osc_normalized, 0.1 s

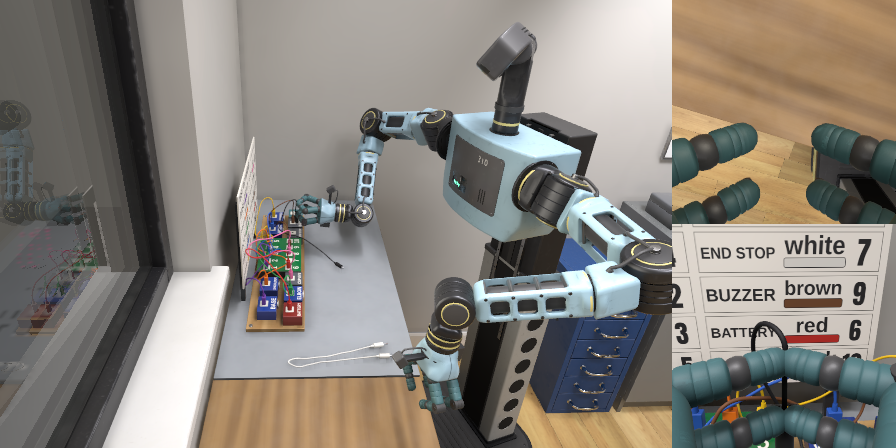R 456 -414 151, 94 -33 9, -34 -94 0, 0, tips 19 -4 109, 19 6 109, -19 6 107, -19 -6 107. L 434 379 136, 12 0 -99, 0 -100 0, 27, tips 19 22 109, 19 -21 109, -19 -22 109, -19 21 109. Base. Camera 840 910 854, -33 -81 -48, -93 35 4

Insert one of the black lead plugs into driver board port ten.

[0.027, 0.014, -0.066, 0.000, 0.000, 0.000, 1.00, 0.000, 0.000, 0.000, 0.000, 0.000, 0.000, 0.000, 0.000, 0.000, 0.000, 0.000, 0.000, 0.000, 0.000, 0.000, 0.000, 0.000, 0.000, 0.52, 0.000, 0.000, 0.000, 0.000, 0.000, 0.000, 0.000, 0.000, 0.000, 0.000, 0.000, 0.000, 0.000, 0.000, 0.000]
